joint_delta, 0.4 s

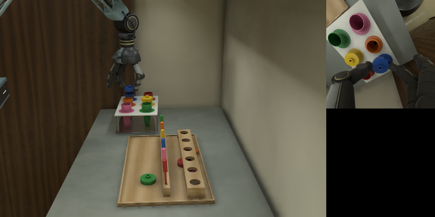R joints -11 35 15 102 -12 45 -100, 677 257 161, 0 0 -100, -68 74 0, 43, tips 0 -35 175, 30 96 176, 0 32 178, -30 95 176. Torso joints 567. Camera 508 -1234 570, 20 92 -33, 98 -22 -2

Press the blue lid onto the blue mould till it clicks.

R488514511487488497489486t500505499i500500500m500492498r500500500
